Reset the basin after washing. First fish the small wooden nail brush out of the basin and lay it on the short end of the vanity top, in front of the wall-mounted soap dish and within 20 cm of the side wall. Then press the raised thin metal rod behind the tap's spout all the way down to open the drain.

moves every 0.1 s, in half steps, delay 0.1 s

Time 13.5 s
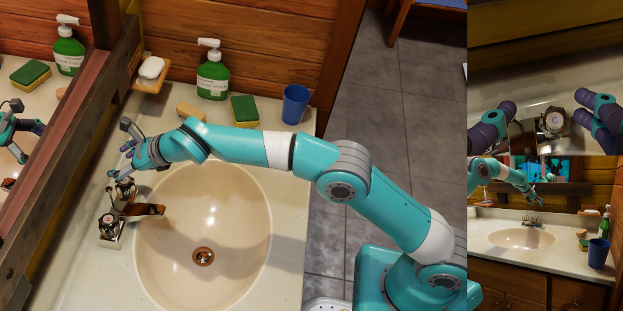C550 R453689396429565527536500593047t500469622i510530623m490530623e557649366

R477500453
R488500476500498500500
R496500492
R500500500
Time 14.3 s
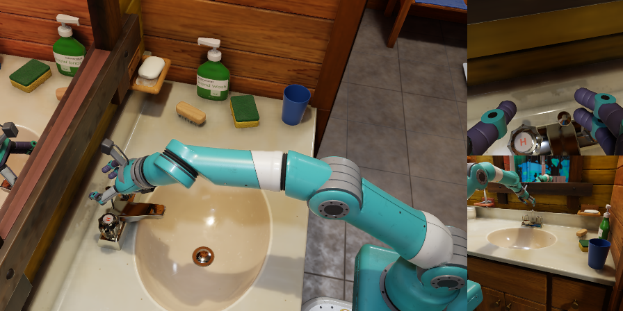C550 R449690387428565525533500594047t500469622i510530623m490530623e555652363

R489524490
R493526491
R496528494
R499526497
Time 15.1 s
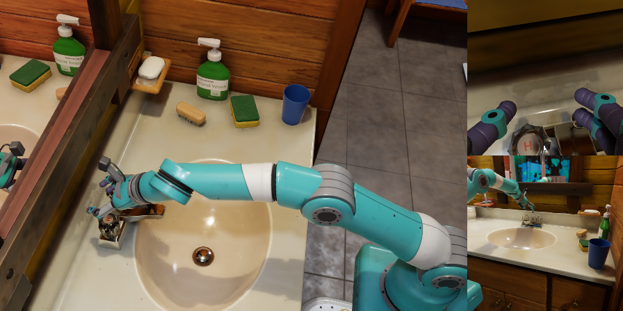C550 R447699385428564525533500594047t500469622i510530623m490531623e553655362

R502516501
hold
hold
R502500501t500496500i500504500m500505501
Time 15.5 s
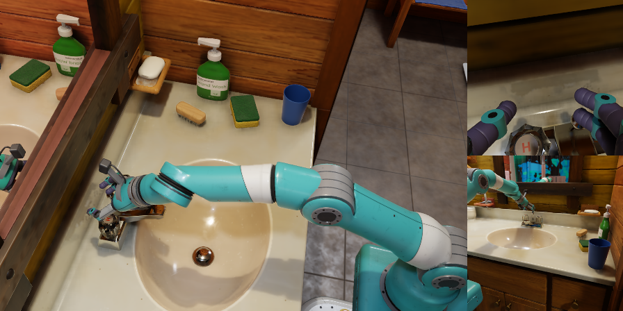C550 R447700385427563526532499595047t500469622i510530623m490530623e553655362

R503484499t500487500i500512500m500515500
R504456500t500480500i500520500m500527499
R511430498t500475500i500525500m500529499
R530428494t500479499i500518500m500516500
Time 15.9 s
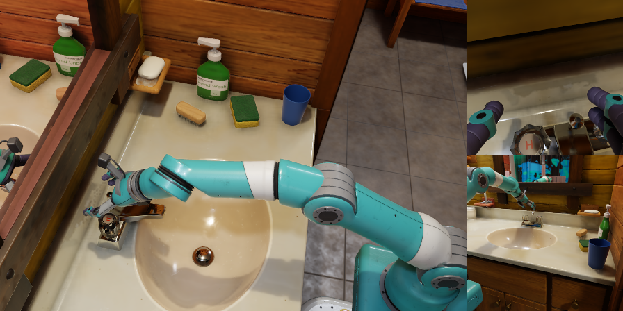C550 R447694385428565525533500594079t500454623i510545624m490549624e553654362

R551436489i500512499m500509499
R564452488i500507499m500503500
R567468486t500498500
R553480490
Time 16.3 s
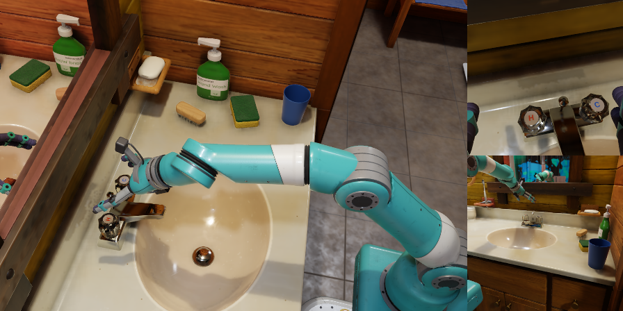C550 R459682383428564525533500594106t500437622i510562623m490563623e563641360

R537486492
R518494496
hold
hold
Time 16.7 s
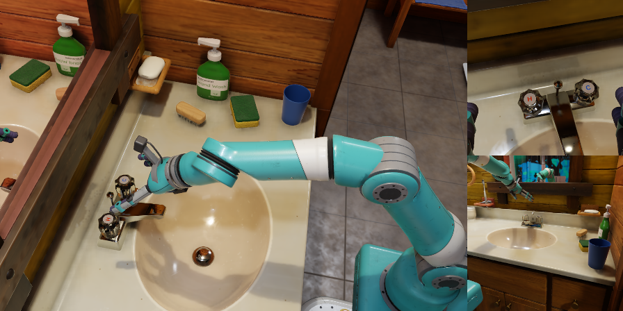C550 R465679381428564525533500594106t500436622i510563623m490563623e571633359

hold
hold
hold
hold
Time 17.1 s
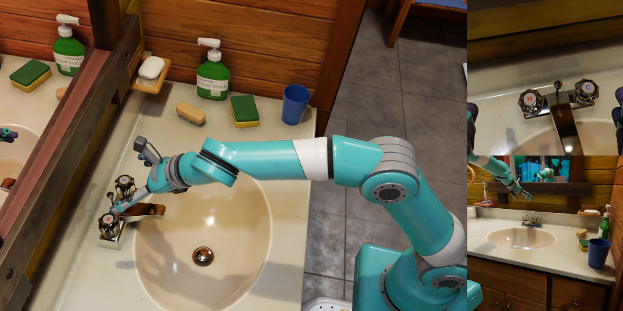C550 R465679381428565525533500594106t500436622i510563623m490563623e571633359

hold
hold
hold
hold
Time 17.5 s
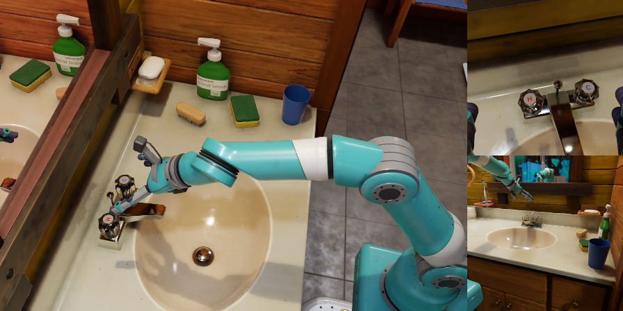C550 R465679381428565525533500594106t500436622i510563623m490563623e571634359

done
